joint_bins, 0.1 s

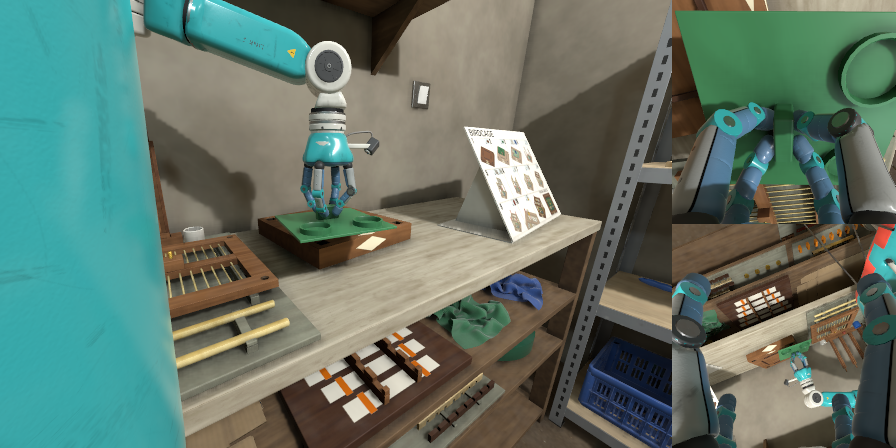R joints 78 80 -46 112 137 -80 -61, 368 -203 295, -15 62 -77, -39 68 62, 126, tips 0 -73 123, 72 0 123, 0 72 123, -72 0 123. L joints 105 99 -112 114 -77 72 -26, 381 457 112, 0 0 -100, 58 -82 0, 17, tips 0 15 122, 15 0 122, 0 -16 122, -15 0 122. Torso joints 378. Base. Head 55 16. Camera 132 76 216, 55 79 -28, 82 -57 0

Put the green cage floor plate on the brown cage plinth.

128 128 128 128 128 128 128 255 128 128 128 128 128 128 128 128 128 128 128 128 125 124 129 112 132 129 122 4 128 128 128 128 128 128 128 128 128 128 128 128 128 128 128 128 128 128
